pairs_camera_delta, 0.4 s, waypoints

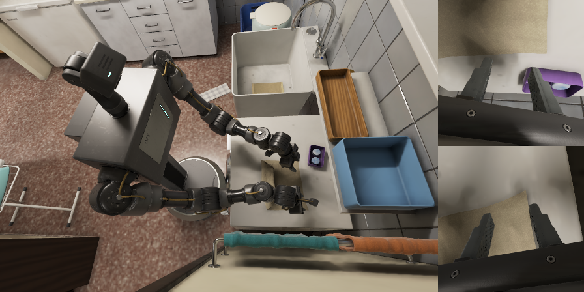R 372 256 916, 59 32 74, -2 92 -39, 48. L 371 91 987, 55 50 67, 39 -86 32, 49. Base. Camera 1042, -12 -39 -91

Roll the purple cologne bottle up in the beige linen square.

R: position x=+4 y=+1 z=+0 rotation rx=-0.2 ry=+0.4 rz=-0.1 grip=+3 | L: position x=+3 y=+0 z=+0 rotation rx=+0.0 ry=+0.1 rz=+0.0 grip=+1 | base forward=+0 left=+0 turn_left=+0.0
